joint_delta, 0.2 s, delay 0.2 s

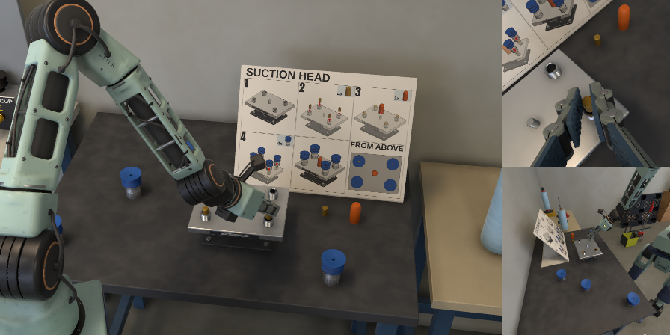R joints 22 43 -48 134 142 42 48, 291 -466 948, 40 -57 -72, -81 -58 1, 13. Torso joints 410. Base. Camera -705 -160 1930, 74 -20 -64, -26 -97 0

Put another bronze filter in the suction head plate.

R502505501501503505498487 B500500500
